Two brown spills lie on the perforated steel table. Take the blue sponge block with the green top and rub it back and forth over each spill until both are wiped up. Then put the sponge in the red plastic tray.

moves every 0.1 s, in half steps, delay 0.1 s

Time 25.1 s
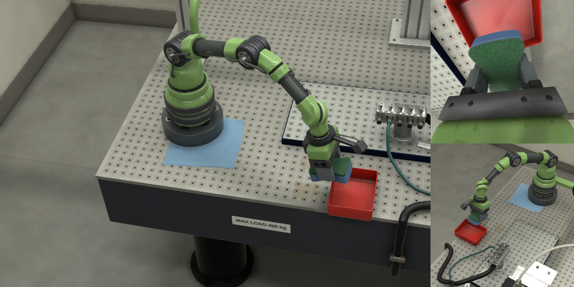C544 R544814552525597493464503407052

R577498471485482471500
R552498481488486479500
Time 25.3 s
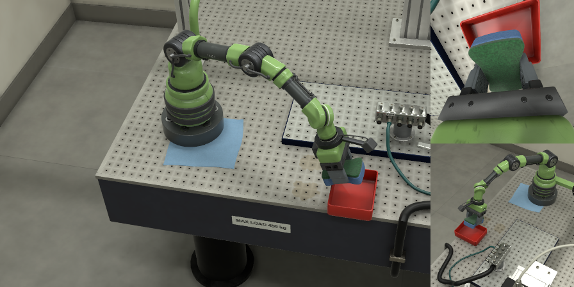C544 R552813549534594491469502405052

hold
R509500496497498495500
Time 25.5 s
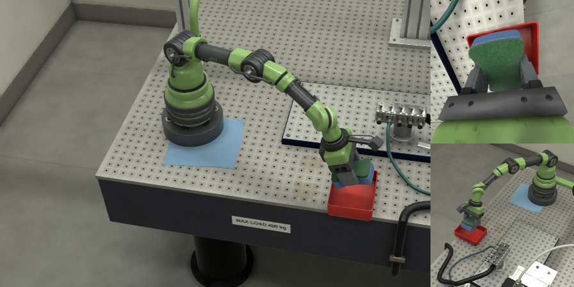C544 R556813548540591489473500404052

hold
hold
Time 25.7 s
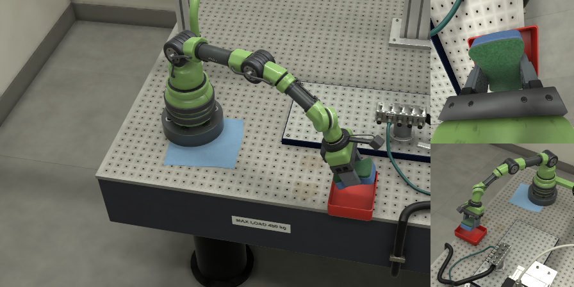C544 R557813547541591489473500404052

R500526500
R497552499
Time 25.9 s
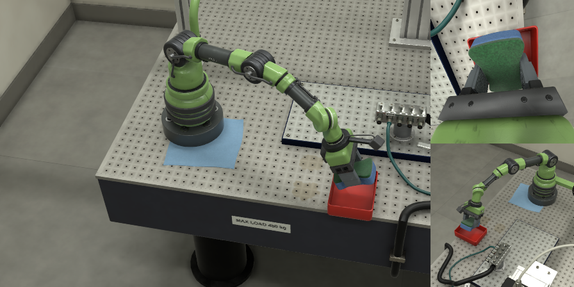C544 R557813547541591489473500404052

R497568499
R497566499
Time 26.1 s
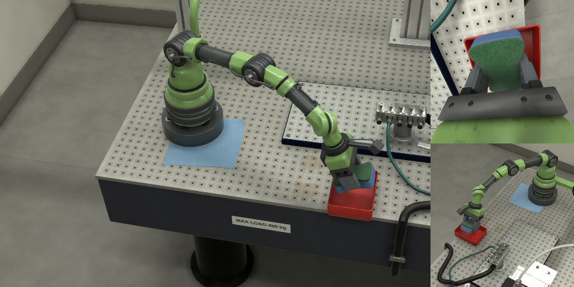C544 R556818547541591489473500404052

R500554500
R500540500
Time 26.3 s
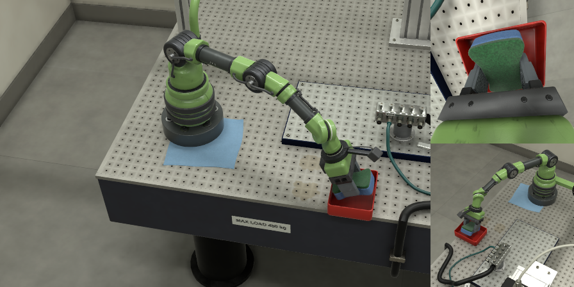C544 R556824547541591489473500404052

R500524500
hold
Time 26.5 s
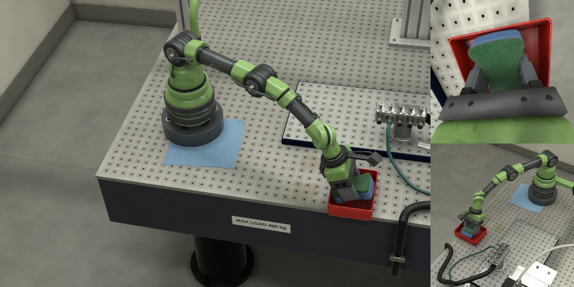C544 R556827547541591489473500404052

hold
hold
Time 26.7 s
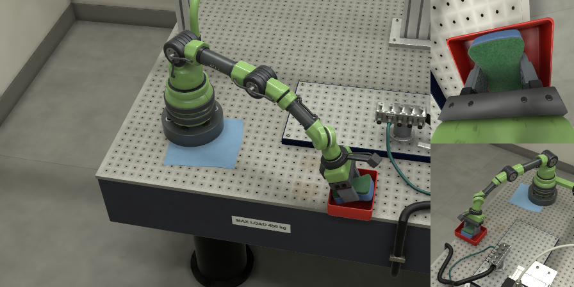C544 R556828547541591489473500404052

R500502500500500500527
hold
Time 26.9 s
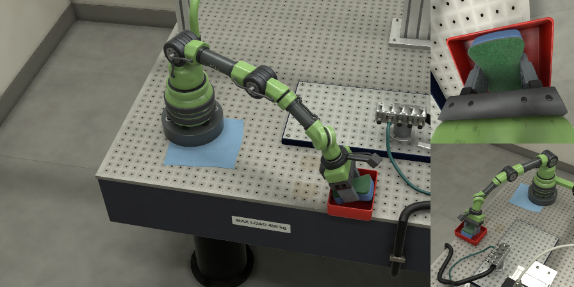C544 R556828547541591489473500404052

hold
hold
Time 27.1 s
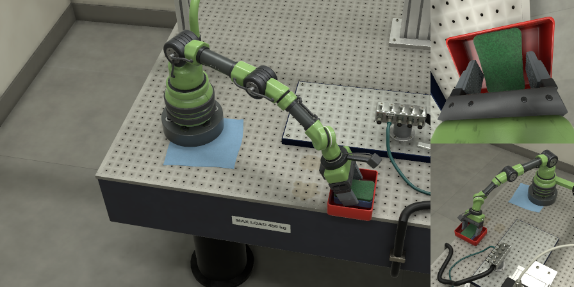C544 R556828547541591489473500404079

R498494501
R492472503
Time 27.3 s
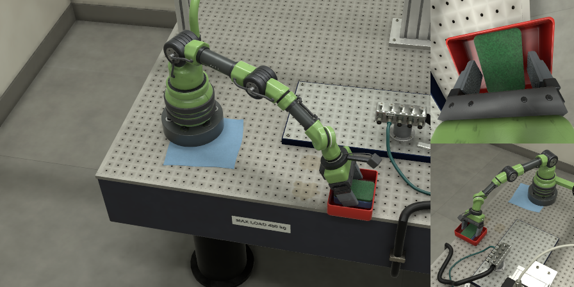C544 R556828547541591489473500404079

R486444505
R477412506501500504500
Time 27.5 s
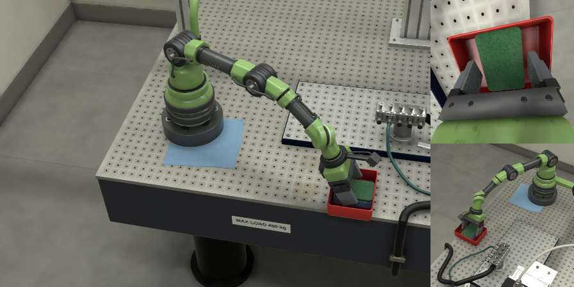C544 R556826547541591489473500404079

R471394508503500508500
R467384508502500510500
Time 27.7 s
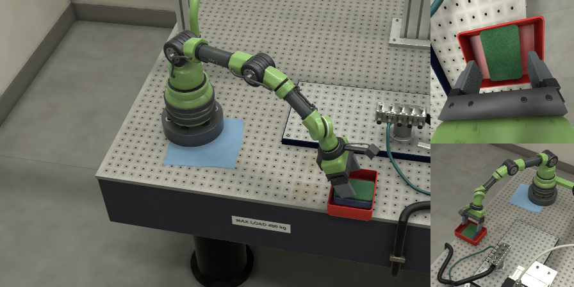C544 R554818548540591489473500404079

R467388508504500512500
R476420507
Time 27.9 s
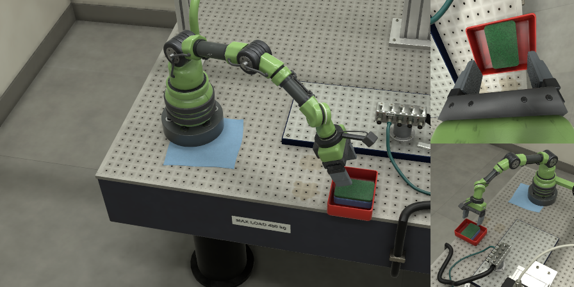C544 R551808549537592489473500404079

hold
hold
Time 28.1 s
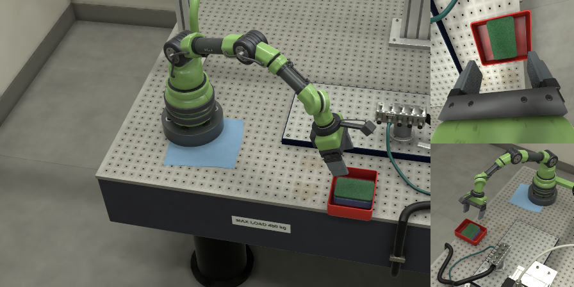C544 R549801549535593490473500404079

hold
hold
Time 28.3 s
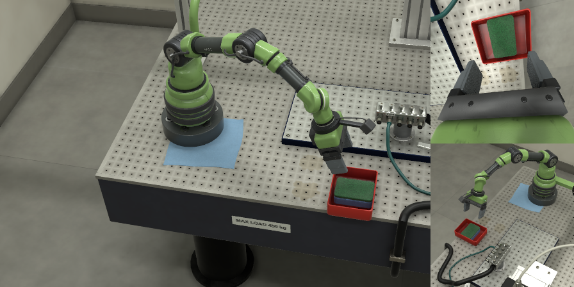C544 R549801549534593490473500404079

hold
hold
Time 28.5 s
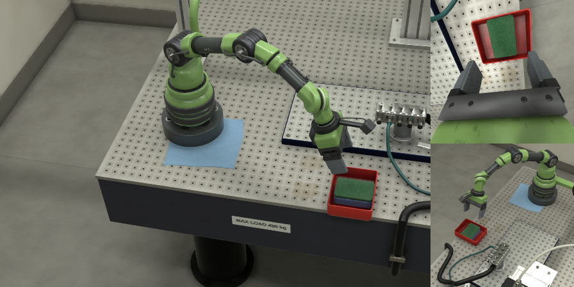C544 R549801549534593490473500404079

hold
hold
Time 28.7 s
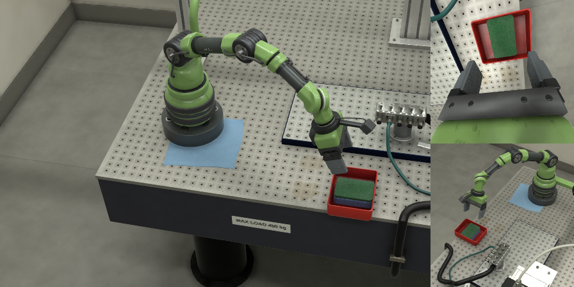C544 R549801549534593490473500404079

hold
hold
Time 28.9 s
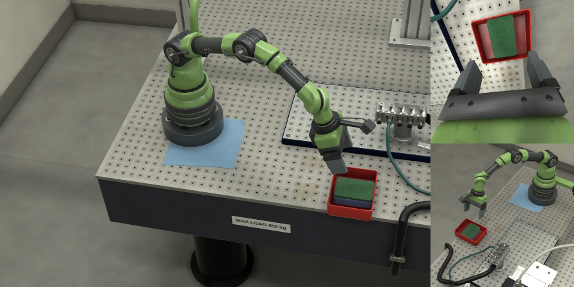C544 R549801549534593490473500404079

hold
hold
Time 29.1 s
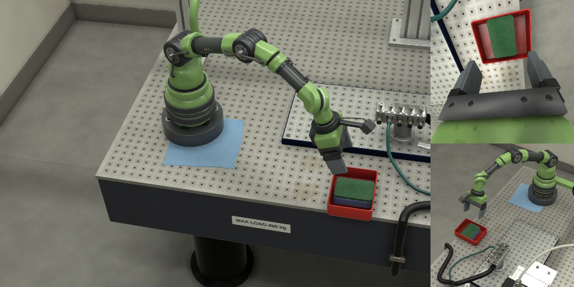C544 R549801549534593490473500404079

hold
hold
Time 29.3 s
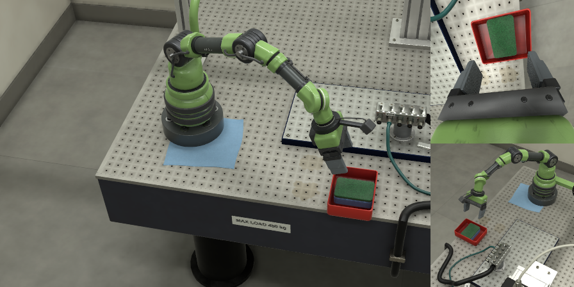C544 R549801549534593490473500404079

hold
hold
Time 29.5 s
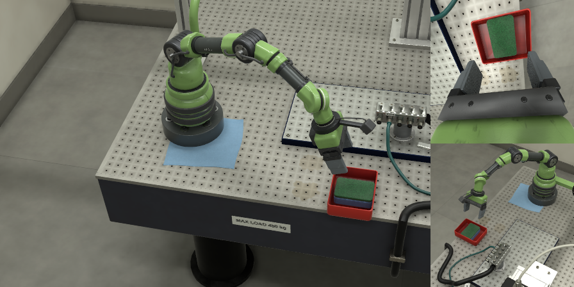C544 R549801549534593490473500404079

done
